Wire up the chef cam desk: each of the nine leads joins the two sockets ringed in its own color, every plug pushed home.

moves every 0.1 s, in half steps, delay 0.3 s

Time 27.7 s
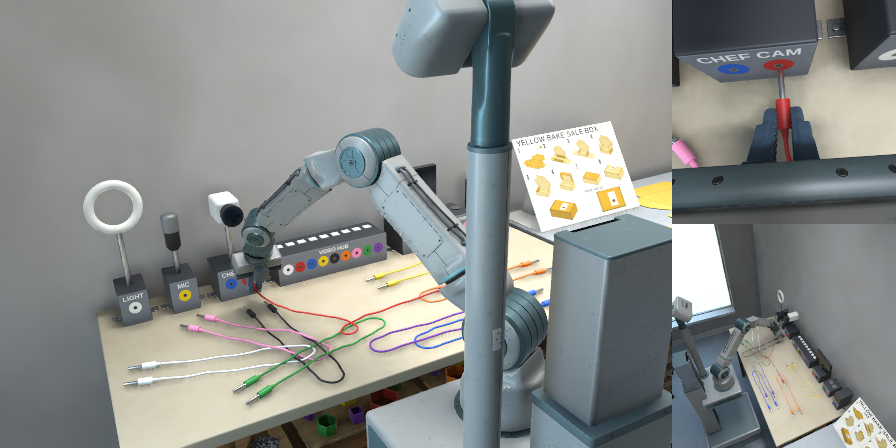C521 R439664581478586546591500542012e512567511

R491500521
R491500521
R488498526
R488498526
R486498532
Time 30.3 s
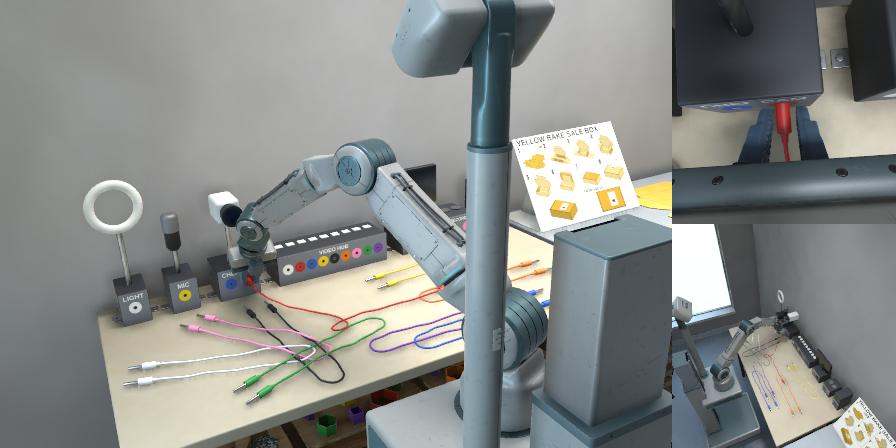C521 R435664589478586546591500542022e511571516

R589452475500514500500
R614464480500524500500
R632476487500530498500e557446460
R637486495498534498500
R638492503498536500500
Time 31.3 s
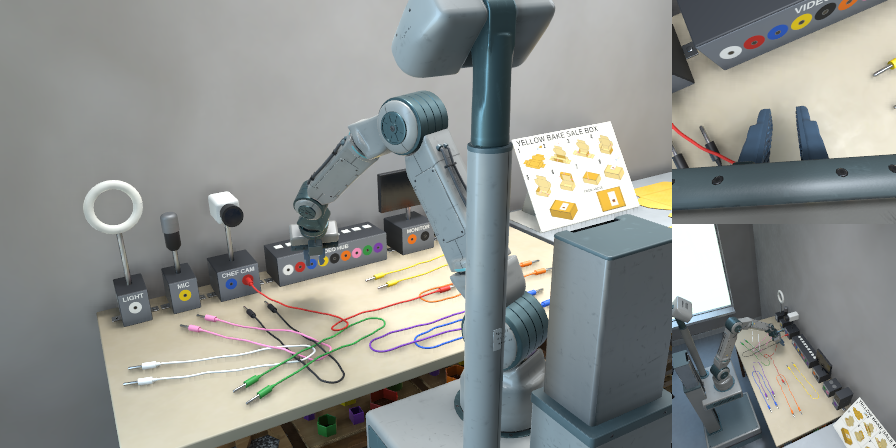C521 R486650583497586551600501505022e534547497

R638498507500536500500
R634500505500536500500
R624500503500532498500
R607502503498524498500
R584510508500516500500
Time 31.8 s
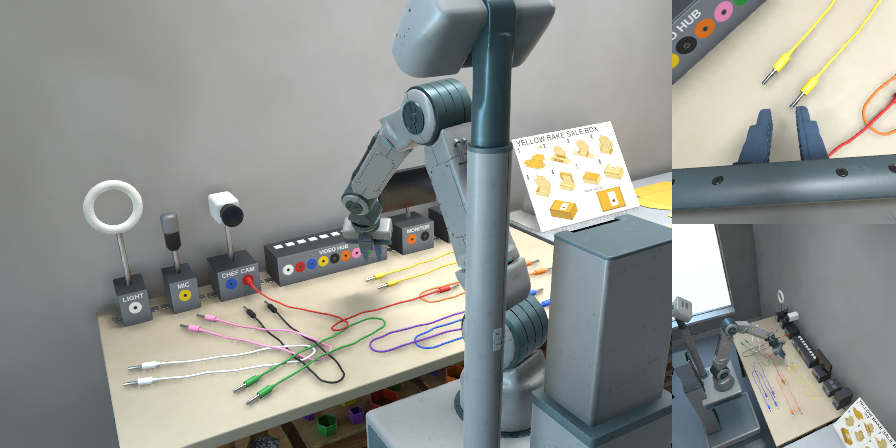C521 R525650585515587548595501469022e543543494

R560522512500510500500
R532524510
R511520508
R503510504
hold
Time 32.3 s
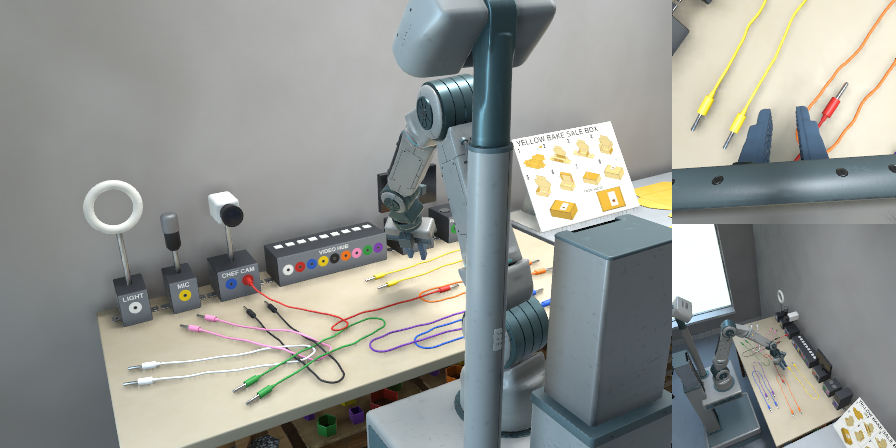C521 R545653587522587545590500456022e546544497

hold
hold
hold
R504506497500504500500
R509512495500508500500
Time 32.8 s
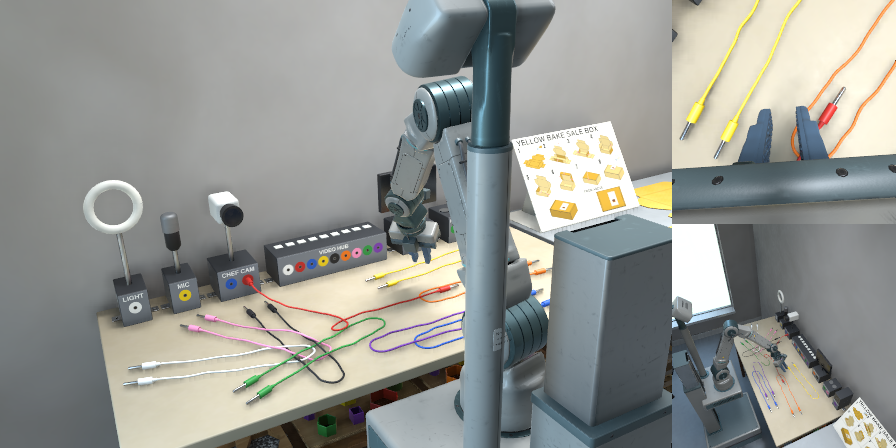C521 R546655588522587545590500456022e546544498

R515516490500518500500
R518520487500528500500
R520526485498540500500
R522530485498546500500
R524530484498550502500
R524530486500548502500
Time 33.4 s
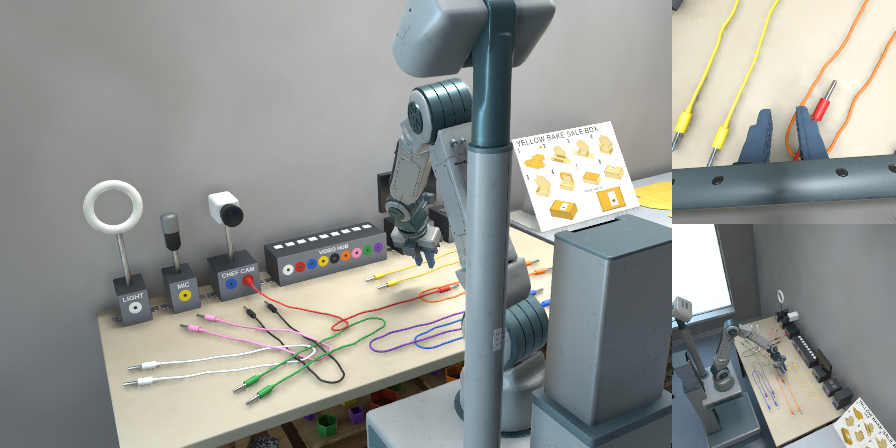C521 R549659585529587541582500442022e541546500

R524532486500544500500e480522533
R521534489498536500500
R517534492498520500500
R514532496500506500500
R508524499
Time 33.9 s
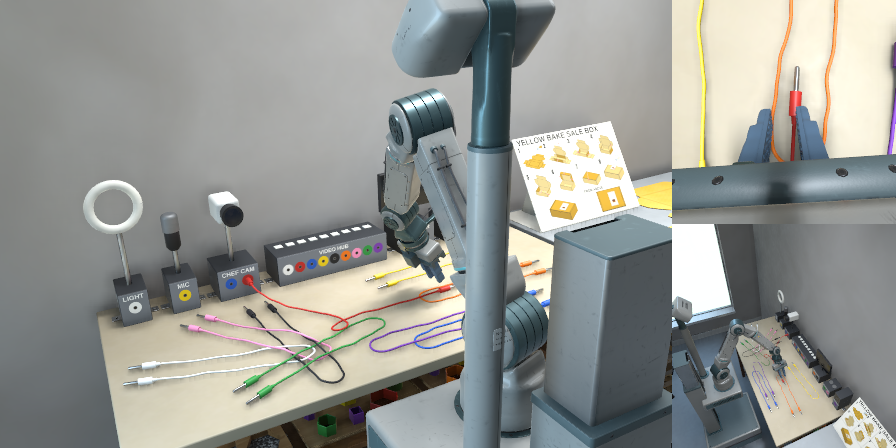C521 R555667582542587524550500414022e535552508

R506516501
hold
hold
hold
R498500500500500500478
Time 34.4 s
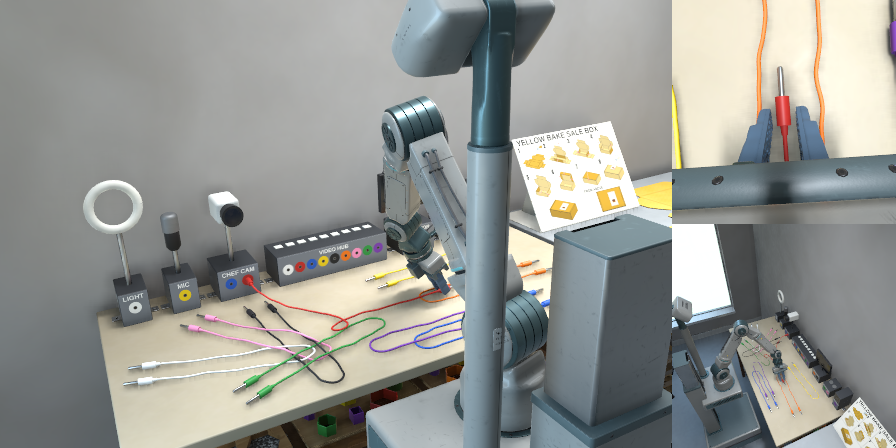C521 R558673581543588522545500411022e533555512

hold
R500500500
hold
hold
hold
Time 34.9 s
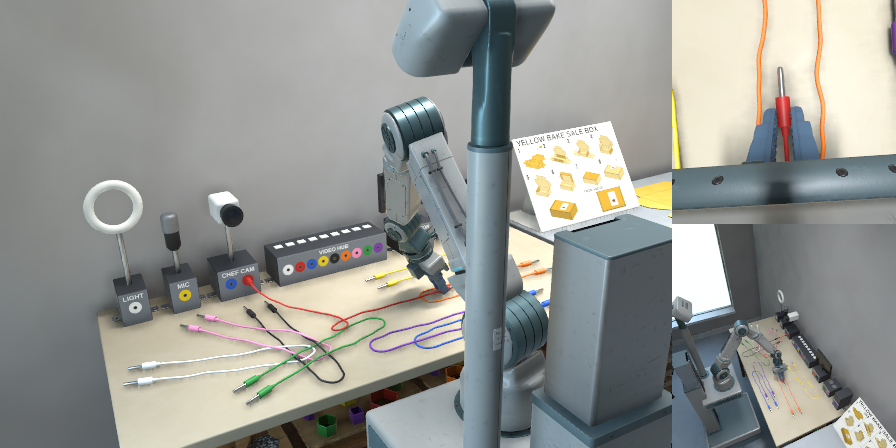C521 R558673581543588522545500411012e533555512

R500486500
R498468500
R486444500500496500500
R468430501500488500500
R442426502500470500500
R420434503500452500500
R402448506500442500500
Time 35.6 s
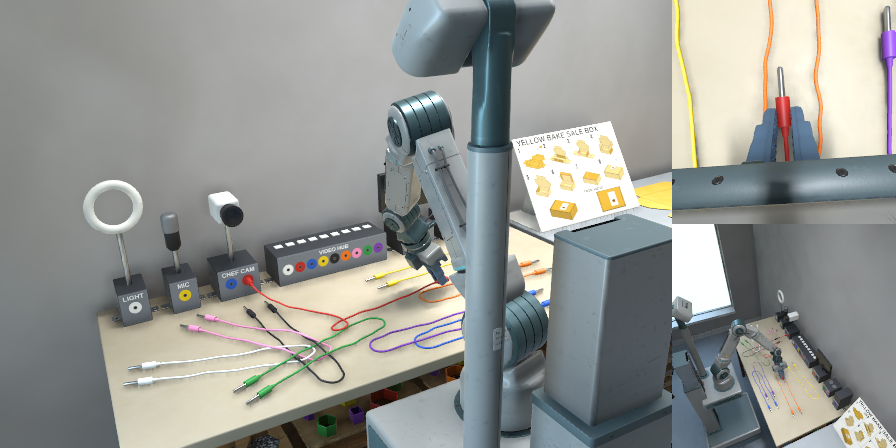C521 R554663581542588524549500413012e537550505

R396464507500442500500
R394478507502442500500
R392488505502440500500
R392494505500440500500
R390500506500440500500
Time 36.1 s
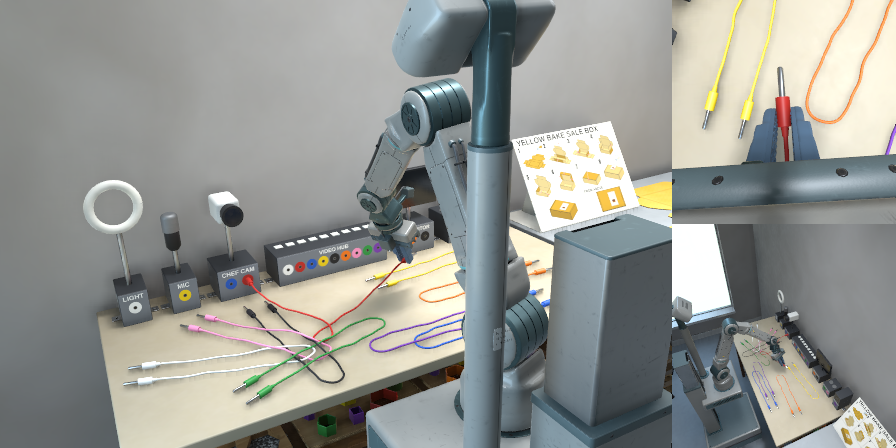C521 R527650583524587543587500451012e540544495

R392506505500440500500
R392510505502440500500
R394520507502440502500
R396528507500442502500
R405536512500448500500
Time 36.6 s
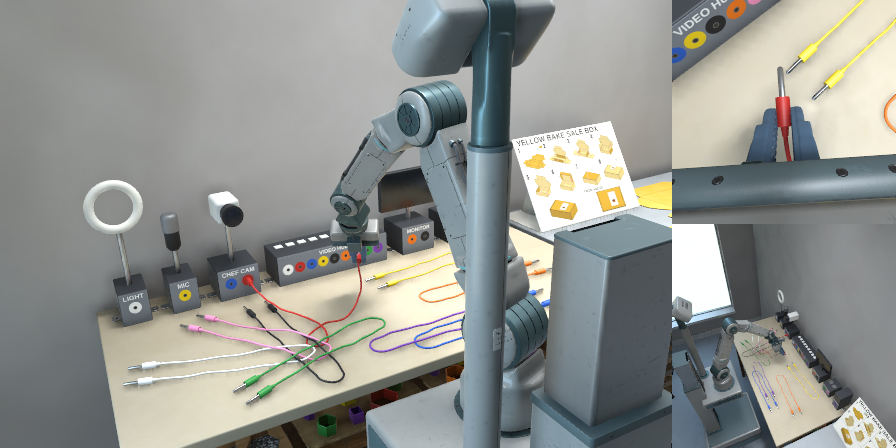C521 R501651584501587549600499499012e538546497

R416542518500458500500
R437542525500472502500
R460536530500486502500
R479524525
R490516518
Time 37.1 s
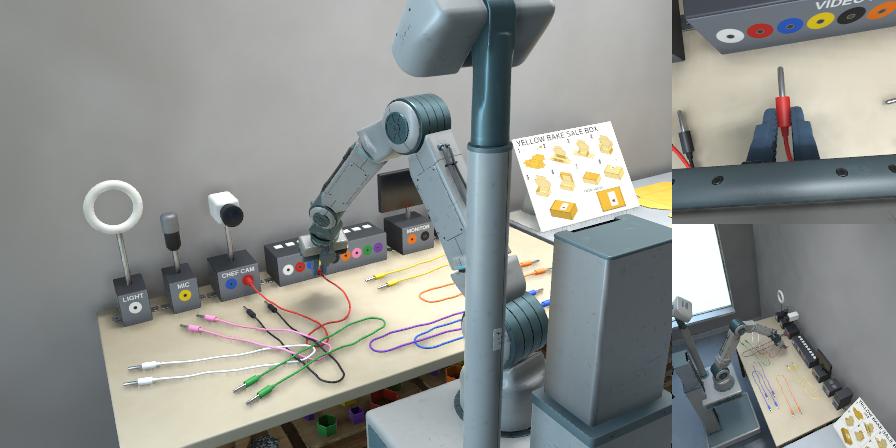C521 R477660588481587546592500540012e533553509

R497508508
hold
hold
hold
R499498506
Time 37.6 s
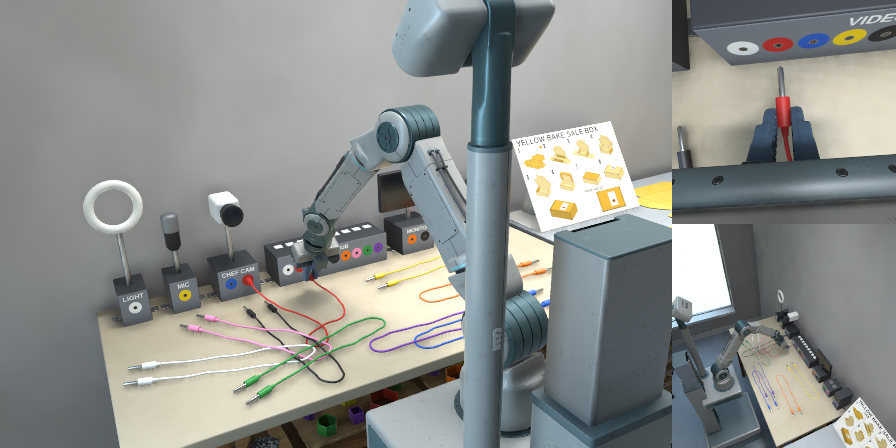C521 R474664592479587545591500542012e530557514

R496498513500498500500
R494498515
R492498517
R492498513
R494500513
R495500511
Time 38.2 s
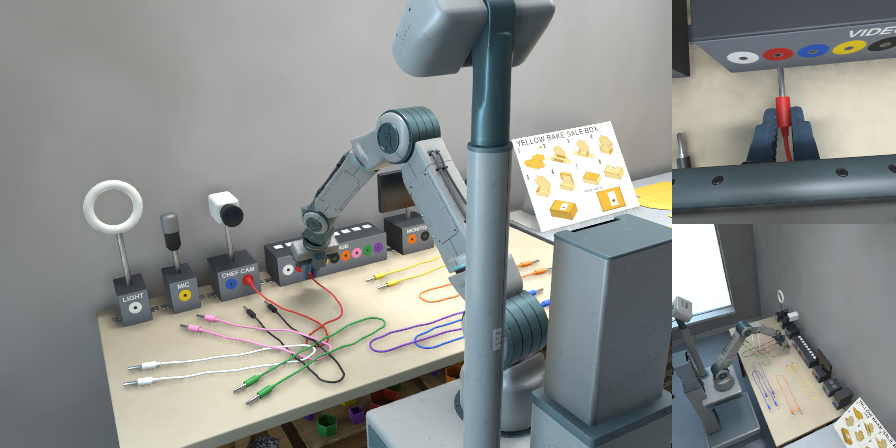C521 R472664595479587545591500542012e531558516

R495500511
R494500513
R492500517
R491500520
R489498522
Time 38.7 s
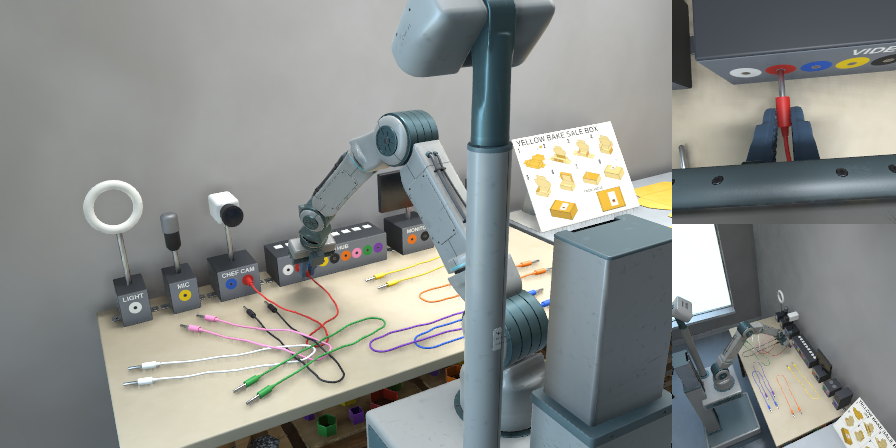C521 R471664598479587545591500542012e530560518

R488498526
R488498528
R484498533
R483500535
R488500526
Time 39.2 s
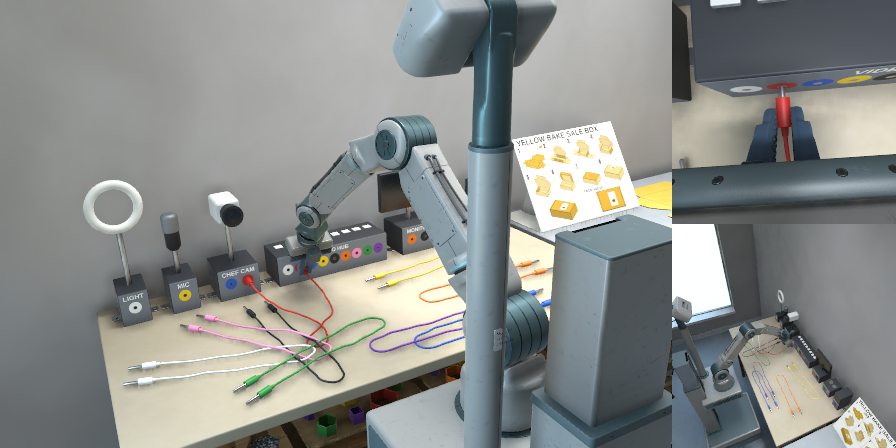C521 R469664602480588544591500542013e530563522

R488500526
hold
hold
R492500515
R497500507
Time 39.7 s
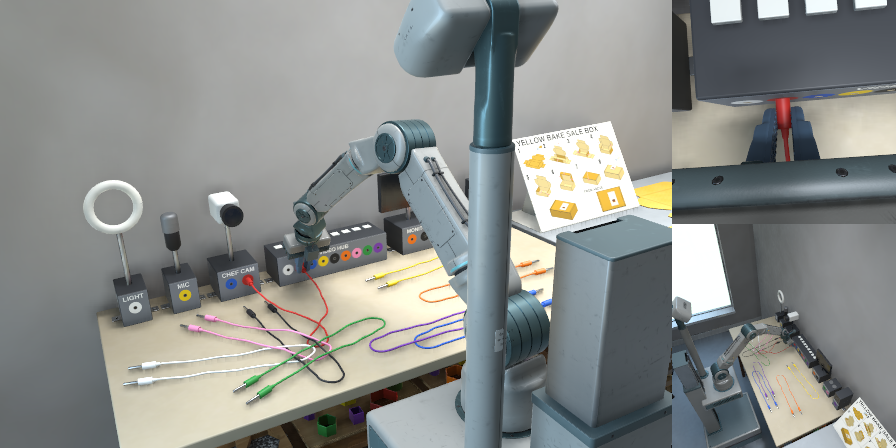C521 R468664604481588543591500542013e530565524

R499500504
hold
hold
R497500507502500502512
hold
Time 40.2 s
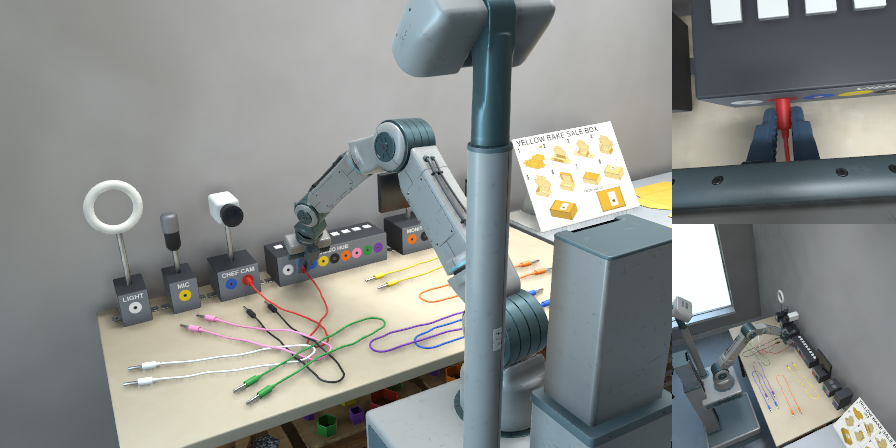C521 R468664604479587544591500542012e530564523

R499500504
hold
R500496498
R503488493
R508474487502498500500e518482487
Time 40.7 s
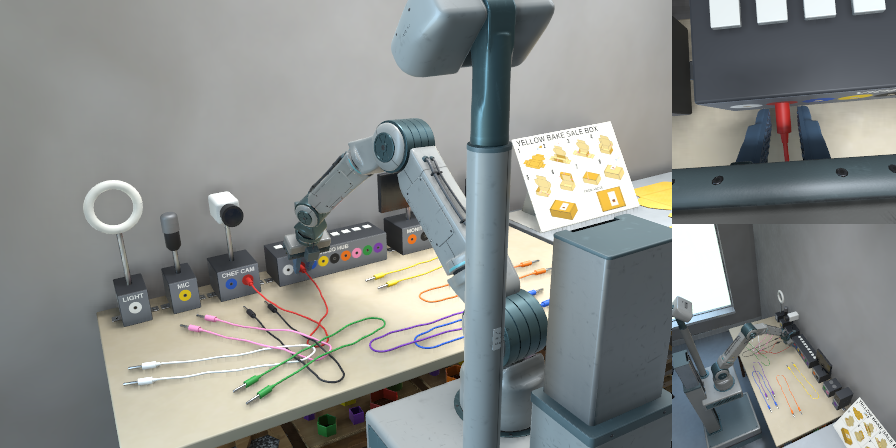C521 R468664604479587545591500542024e529564523

R525458476502494500500
R542452472500488500500
R557458472498470500500
R565470477498454500500
R573480488500446500500e615486514
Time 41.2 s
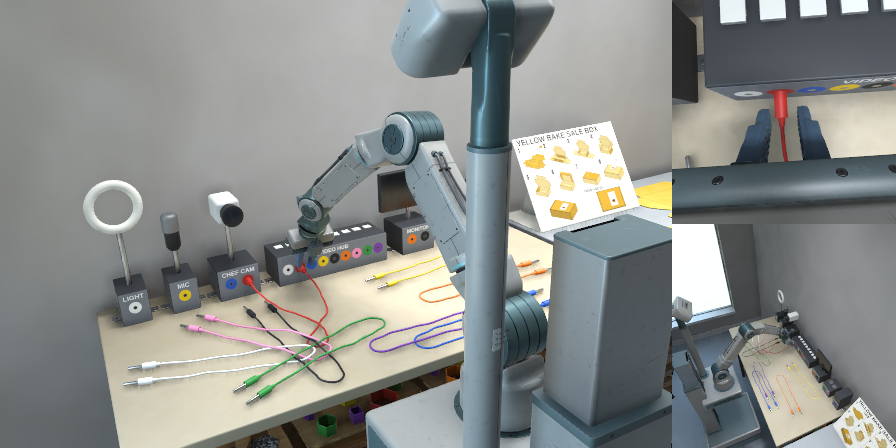C521 R473656600477586545588500547024e537558519

R574484494500444500500e612500520
R571490504498442500500e618520534
R573496514498442500500e622540545
R570498522500442502500
R568496527500442502500
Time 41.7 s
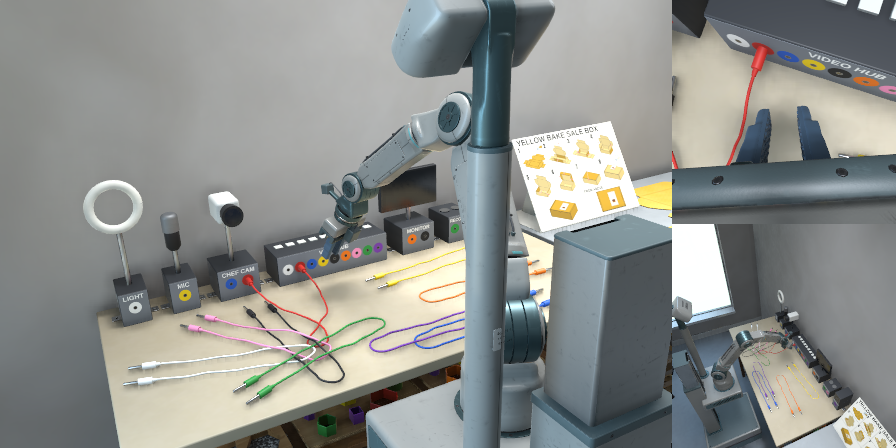C521 R491650597460587529558500581024e566556523

R569498529500442500500
R569502529498442500500
R566502527498442500500
R568500527500442500500
R564500523500446500500
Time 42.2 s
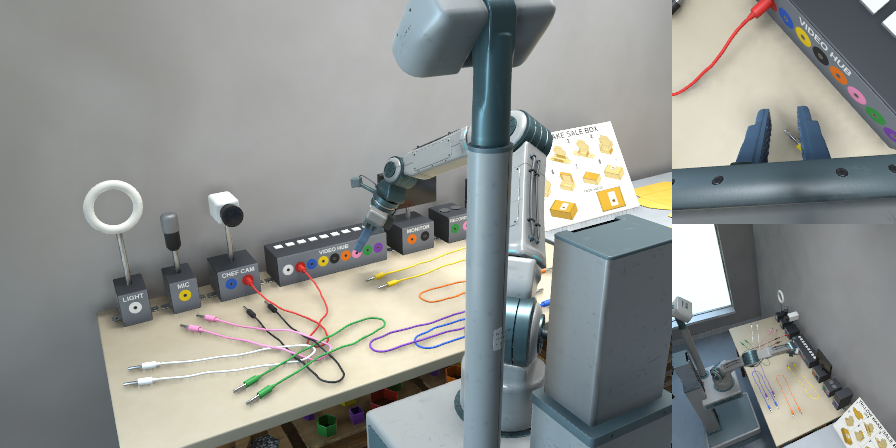C521 R511650604450586501504500600024e591572535

R559502518500452500500
R546512514500464500500
R533522507500474500500
R516526502500486500500
R502522500
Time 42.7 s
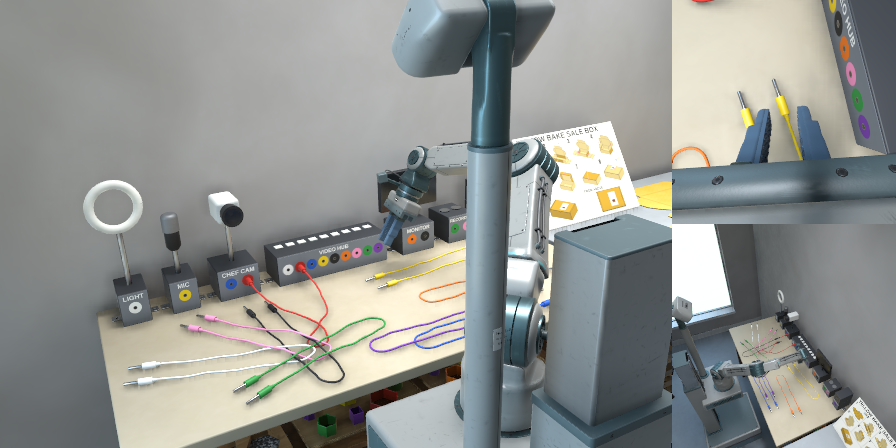C521 R526651610453586481463500593024e596587544

hold
R498504498500500500500
hold
hold
R496506499
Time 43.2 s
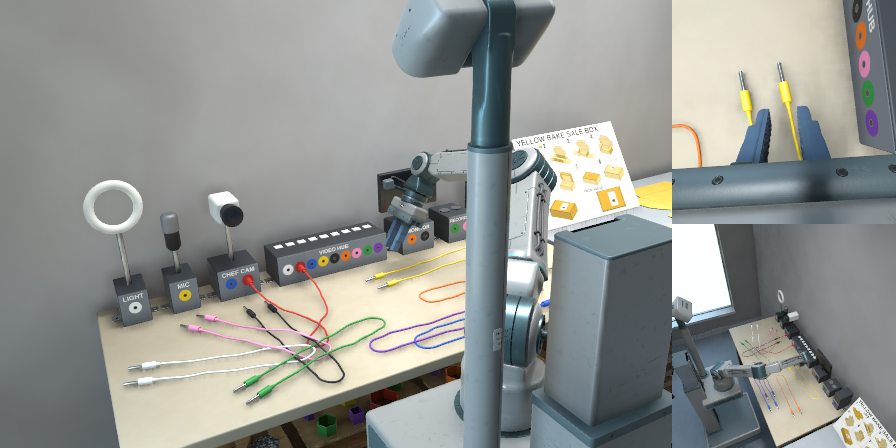C521 R527655609454586479459500591024e596590545

R492516497
R483530494
R479540493502500498500
R474550490
R474552490502500498500
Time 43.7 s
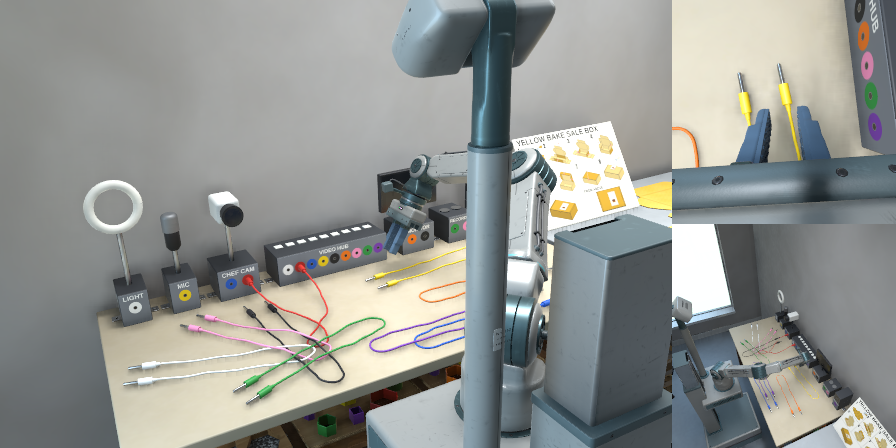C521 R525659609454586479459500591024e595591546

R479548491
R487538494
R493528495
R496518499
R498508498
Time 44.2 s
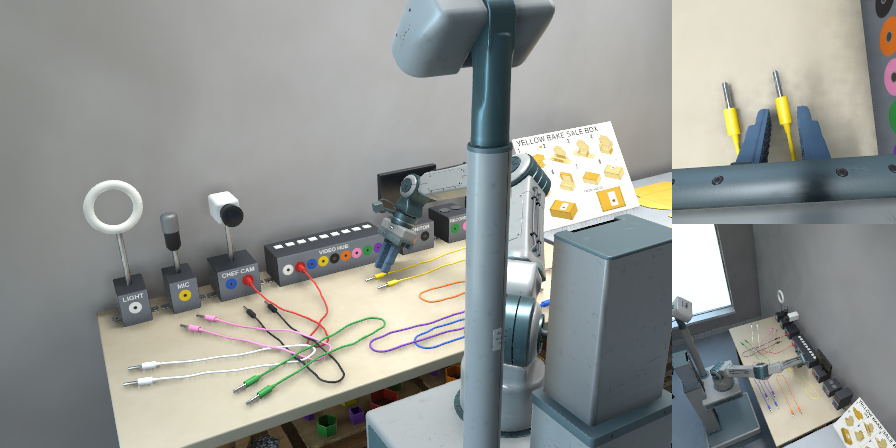C521 R520670606455587480459500591024e594595548

hold
R500500500
hold
R500500500500500500475
hold
hold
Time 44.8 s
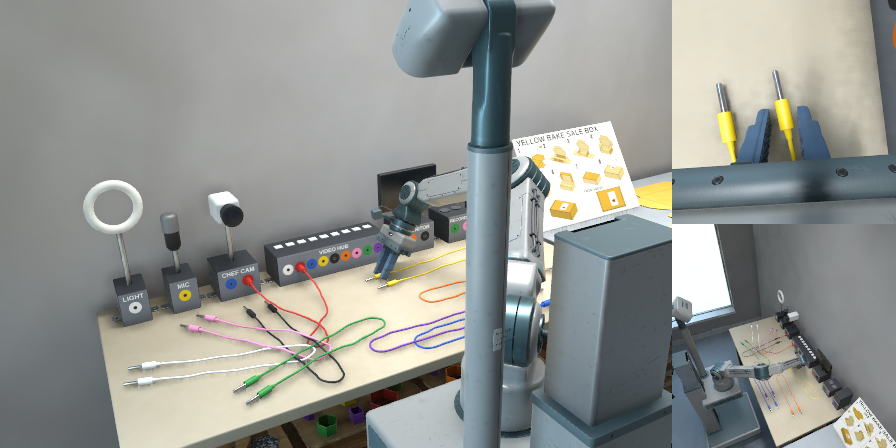C521 R519673606455587480459500591024e593596549

hold
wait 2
R501488494
R504472487500502500500
R503454481500510500500e517466477
R499446478498522500500
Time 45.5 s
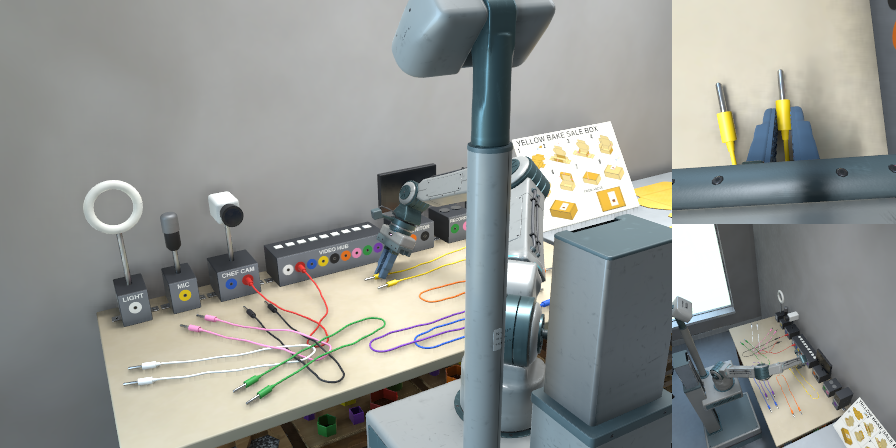C521 R519672606455587480459500591012e594595548

R489448477498538500500
R481454480500550500500
R474460486500554500500
R468464488500554502500
R462472489500556502500
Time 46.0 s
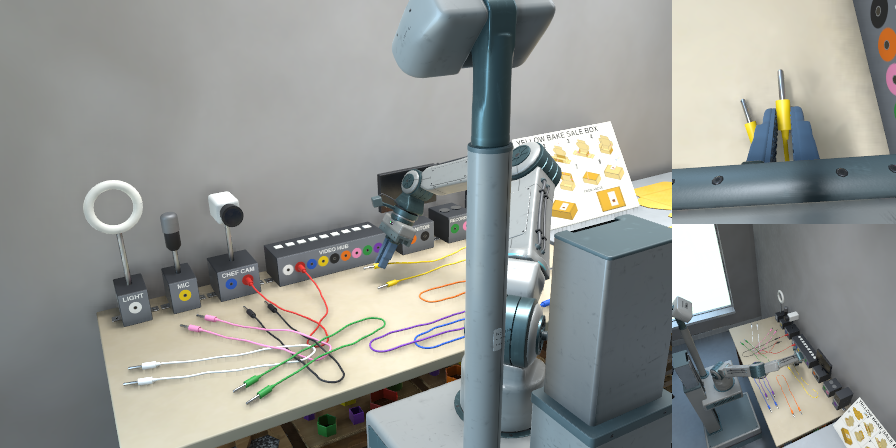C521 R518661601452587489478500598012e597581539

R458476488500556500500
R456484488500556500500
R454494488500556500500
R454504488500556500500
R456512490500556500500
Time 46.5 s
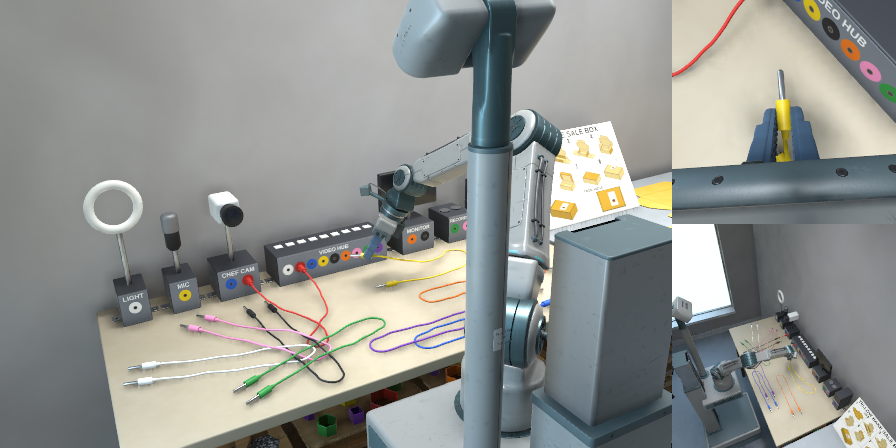C521 R508653597453587517534500594012e586563527

R458518492500556500500
R461522493502556500500e386476466
R464524499502552500500
R467524507500546500500
R470526516500534500500
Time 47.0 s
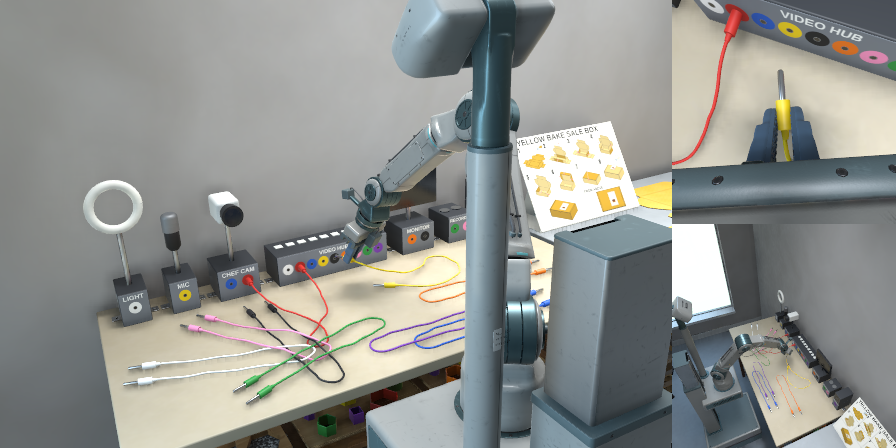C521 R496657595467587538576500566012e559552518

R475528524502522500500
R485524522500512500500
R492516515
R497506508
hold
